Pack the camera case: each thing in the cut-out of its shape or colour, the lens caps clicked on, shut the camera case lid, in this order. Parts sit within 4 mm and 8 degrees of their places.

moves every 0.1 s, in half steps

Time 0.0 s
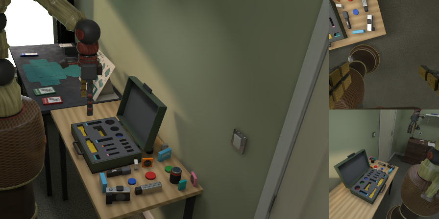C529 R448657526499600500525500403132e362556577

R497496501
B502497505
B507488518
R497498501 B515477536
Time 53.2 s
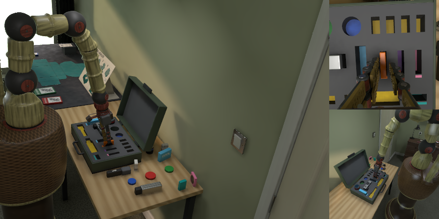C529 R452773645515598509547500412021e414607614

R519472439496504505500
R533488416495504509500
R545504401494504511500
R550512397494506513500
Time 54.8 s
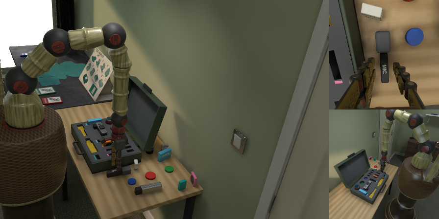C529 R470786605500600500540500408038e459612601

R496500499
R494500500
hold
hold
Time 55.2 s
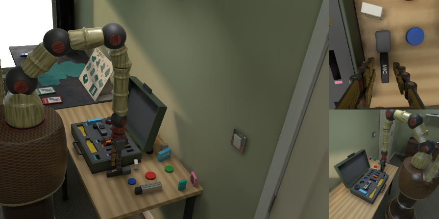C529 R469786605500600500540500408038e458612601

hold
R498516499
R497534497500498500473
R497540497
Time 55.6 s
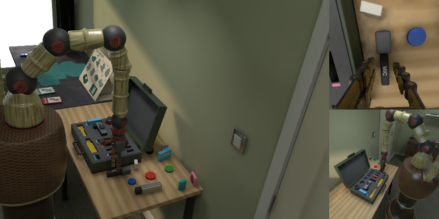C529 R469790605499600500541500409038e459616601

R498530499
R498516499
R496504499
hold
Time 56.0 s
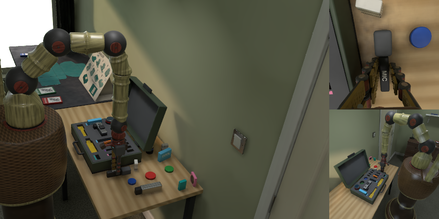C529 R470794604499600500541500409022e459620601

hold
hold
hold
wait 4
R496494499
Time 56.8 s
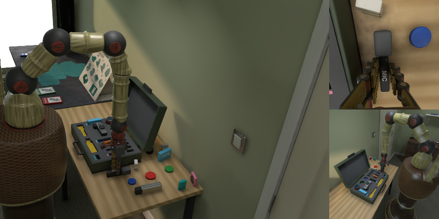C529 R469794604499600500541500409019e459621601

hold
hold
hold
R497476501500496500500
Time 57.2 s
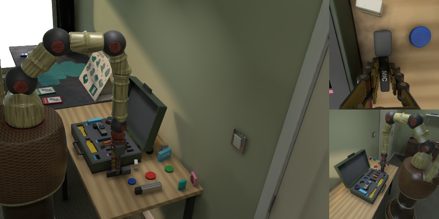C529 R469794604499600500541500409019e459620601

R495452502500492500500
R493424508501482498500
R483412511500474500500
R481416519500472500500
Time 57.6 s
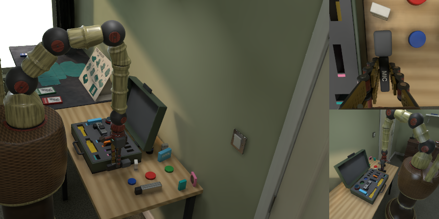C529 R469781606500600500551500414019e457607602

R475436523497476501500
R474448525500478500500
R471450530500476500500
R462452536500472500500
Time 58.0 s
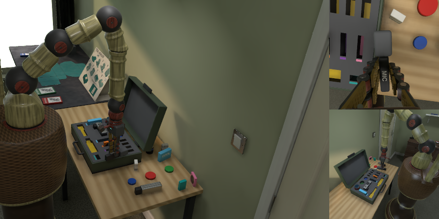C529 R465770611500600500563500422019e452595607

R453456545500468500500
R448462552502464501500
R444468557501462503500
R441478560501462503500
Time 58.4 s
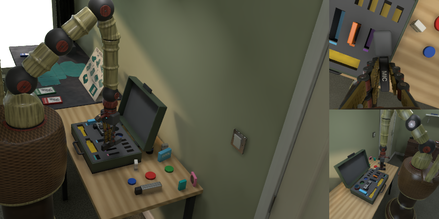C529 R456760622501600499581499442019e442587615

R441484560501462503500
R442490558501460503500
R442494558501460503500
R442498558503462503500
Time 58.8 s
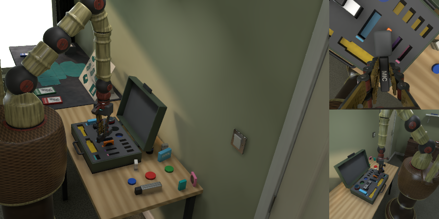C529 R445757636501600498594499466019e432584626

R444500557504462501500
R444502559502462501500
R445502561502462501500
R444504563502462501500
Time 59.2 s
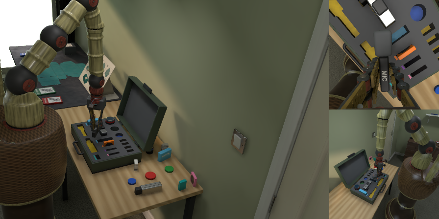C529 R434757648500600499600500492019e423584636

R444506565502460501500
R443508567502460501500
R442512571502462501500
R439520572500462500500
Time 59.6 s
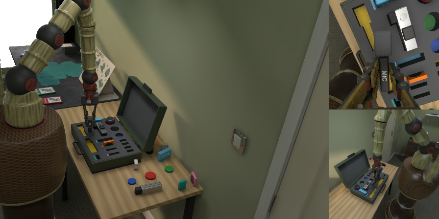C529 R423760663500600500598500520019e412587646

R439532572500464500500
R446546564502466501500
R458556547502472501500
R478552526502480501500
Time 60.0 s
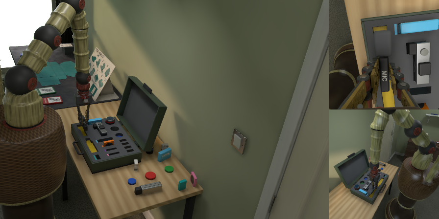C529 R413767675500600499591500541019e404596658

R492540510502488501500
R499520497
hold
R501496498
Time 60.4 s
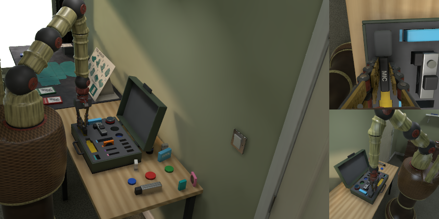C529 R411775677500600500588500547019e404601662

hold
hold
hold
hold
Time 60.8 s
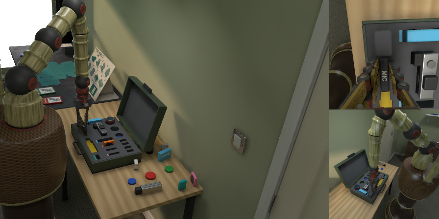C529 R411775677500600500588500547019e404602662

R503496497
hold
hold
hold
hold
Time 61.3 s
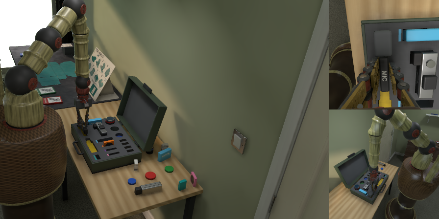C529 R411775677500600500588500547019e405602662

R499500496
R498502493
R498506493
R499506496
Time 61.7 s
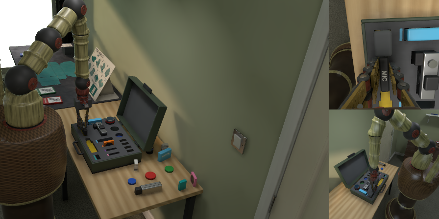C529 R411776677500600500588500547019e405602662

R499508496
R499508497
R499508497
R499506497
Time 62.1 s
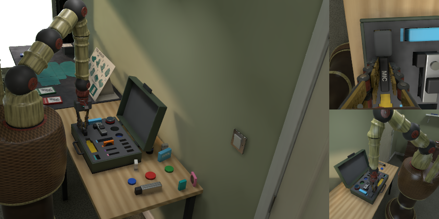C529 R411779677500600500588500547019e406605663

R499506496
R499506496500500500510
R501504498500500500508
R501500498
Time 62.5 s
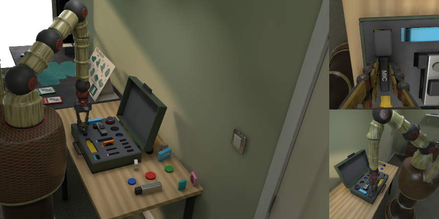C529 R411780677500600500588500547022e406607664

hold
hold
R499498497
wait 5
R499496496
hold
